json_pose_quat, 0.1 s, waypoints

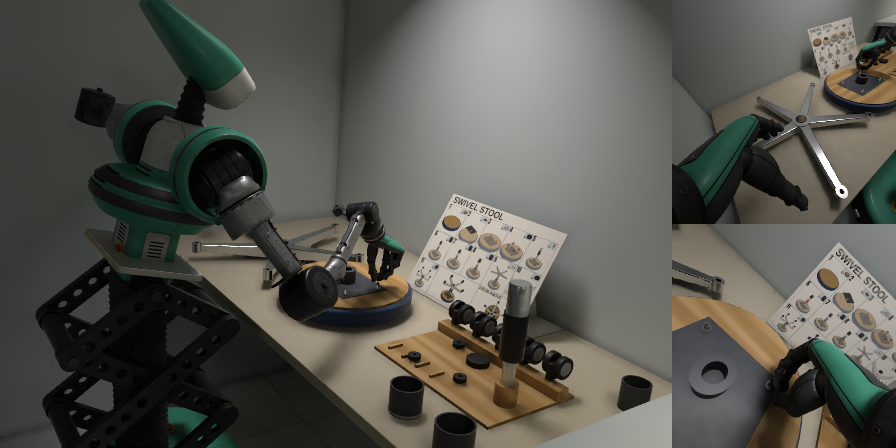R 574 -119 103, 1 5 -100, 98 20 1, 21, tips 14 25 124, 24 62 126, 6 61 125, -10 43 56, -22 42 51. L 371 524 229, -15 -46 -88, -96 29 0, 96, tips 15 12 123, 21 -106 124, 4 -106 125, -12 -107 122, -28 -104 102. Base. Camera -478 -1505 761, 52 80 -29, 84 -53 5
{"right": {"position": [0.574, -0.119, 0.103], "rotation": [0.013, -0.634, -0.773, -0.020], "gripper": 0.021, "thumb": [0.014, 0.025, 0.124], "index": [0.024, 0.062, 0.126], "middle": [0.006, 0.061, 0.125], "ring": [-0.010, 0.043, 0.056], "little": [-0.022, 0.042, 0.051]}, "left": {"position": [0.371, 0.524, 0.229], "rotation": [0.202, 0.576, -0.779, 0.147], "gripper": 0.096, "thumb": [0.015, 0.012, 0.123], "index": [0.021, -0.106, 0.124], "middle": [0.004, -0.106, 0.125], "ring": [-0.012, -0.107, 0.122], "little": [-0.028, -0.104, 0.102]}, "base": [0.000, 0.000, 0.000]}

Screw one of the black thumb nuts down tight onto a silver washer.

{"right": {"position": [0.576, -0.116, 0.096], "rotation": [0.015, -0.634, -0.773, -0.027], "gripper": 0.006, "thumb": [0.016, 0.042, 0.120], "index": [0.022, 0.052, 0.123], "middle": [0.006, 0.055, 0.122], "ring": [-0.010, 0.043, 0.055], "little": [-0.021, 0.042, 0.051]}, "left": {"position": [0.371, 0.523, 0.230], "rotation": [0.199, 0.578, -0.779, 0.143]}}
